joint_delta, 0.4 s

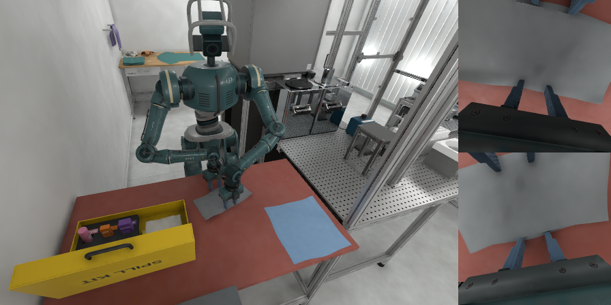R joints 37 29 -78 111 38 -89 62, 316 -67 16, 8 2 -100, 27 -96 0, 41. L joints 62 4 -94 68 67 -74 -97, 446 -28 14, -1 -1 -100, -27 96 0, 42. Torso joints 481. Base. Camera 1076 -289 843, -75 29 -60, 33 94 4

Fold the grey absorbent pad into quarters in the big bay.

R497498500490502508495500 L499500500498499502499500 B500500500
